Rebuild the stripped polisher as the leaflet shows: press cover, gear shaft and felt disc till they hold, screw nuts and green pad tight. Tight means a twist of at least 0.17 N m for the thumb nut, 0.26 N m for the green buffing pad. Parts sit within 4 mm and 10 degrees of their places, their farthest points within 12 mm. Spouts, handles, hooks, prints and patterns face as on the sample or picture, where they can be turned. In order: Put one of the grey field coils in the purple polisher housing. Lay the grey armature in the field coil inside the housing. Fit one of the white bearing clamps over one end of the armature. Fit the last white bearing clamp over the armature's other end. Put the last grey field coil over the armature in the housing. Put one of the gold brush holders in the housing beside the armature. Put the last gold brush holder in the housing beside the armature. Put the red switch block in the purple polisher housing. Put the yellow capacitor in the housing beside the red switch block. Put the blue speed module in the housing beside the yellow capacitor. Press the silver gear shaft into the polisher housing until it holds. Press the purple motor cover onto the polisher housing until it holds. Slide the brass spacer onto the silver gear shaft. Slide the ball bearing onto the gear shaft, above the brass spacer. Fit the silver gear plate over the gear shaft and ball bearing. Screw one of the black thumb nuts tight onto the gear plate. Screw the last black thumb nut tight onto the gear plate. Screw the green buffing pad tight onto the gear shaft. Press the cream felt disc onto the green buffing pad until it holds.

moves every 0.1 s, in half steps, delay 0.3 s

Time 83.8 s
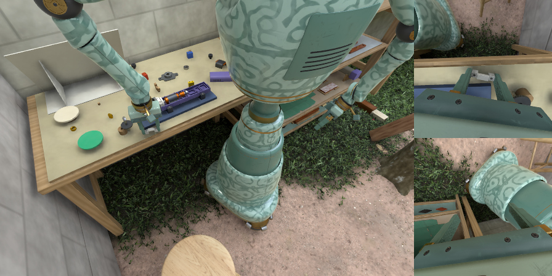C551 R636695428455589495444467424110e664574423 L441659391500600501404500471049e421536376

L505430504500502500500
L508418509500506500500
L512418517501514498500
L519426525501520498500
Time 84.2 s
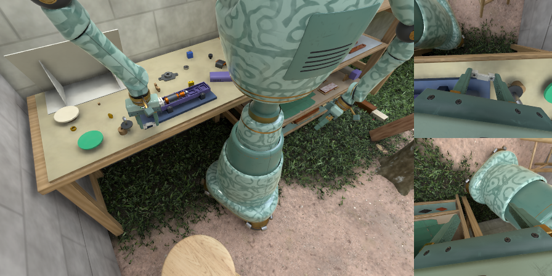C551 R636695428455589495444467424110e664574423 L441649391500600501404500471049e421529371

L526446535500528500500
L532468547500538500500
L539490558500546500500
L545506562500550500500
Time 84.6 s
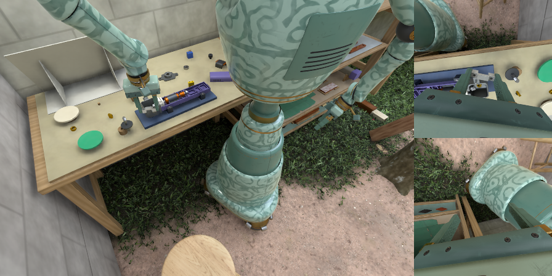C551 R637695428455589495444467424110e664574423 L444632395500600501401500483049e424517361

L549514568500552500500
L549516568500554500500
L549514568500554500500
L549514568500554500500
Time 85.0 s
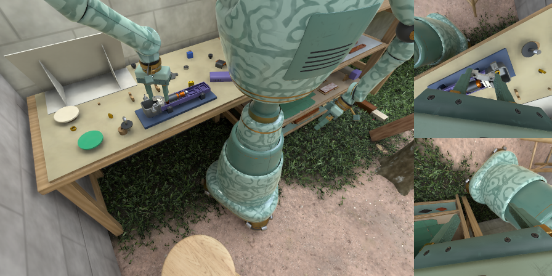C551 R636695428455589495444467424110e664574423 L453631408500600501402500519049e422522367

L547516566501554498500e500554576
L547516566501552498500
L544514558500548500500
L536514548500540500500
